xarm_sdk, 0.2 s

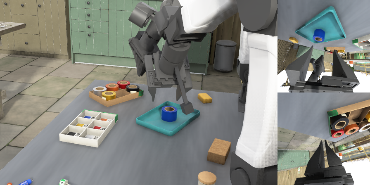R 432 -270 63, 50 -23 -83, 52 85 8, 8. L 294 -34 84, 27 -59 -76, 91 42 0, 64. Camera 142 748 414, 26 -89 -37, -96 -29 3
right.set_servo_cartesian([432.4, -270.0, 63.3, 174.5, 33.2, 145.6])
right.set_gripper_position(96)
left.set_servo_cartesian([293.7, -33.9, 84.3, -179.7, 40.3, 115.1])
left.set_gripper_position(725)

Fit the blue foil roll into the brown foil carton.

right.set_servo_cartesian([432.4, -270.0, 63.3, 174.4, 33.2, 145.5])
left.set_servo_cartesian([287.7, -53.8, 76.2, -181.7, 42.6, 110.1])
